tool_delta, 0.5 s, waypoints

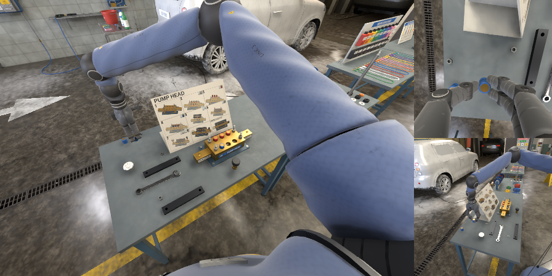R -371 577 571, 0 100 1, 54 1 -84, 15, tips 0 -19 176, 15 17 178, -15 20 178. Base. Head -15 46. Camera 696, 0 72 69, 100 0 0

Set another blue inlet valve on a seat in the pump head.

R581593481499500490486t500513495i500489496m500489496 B500500500
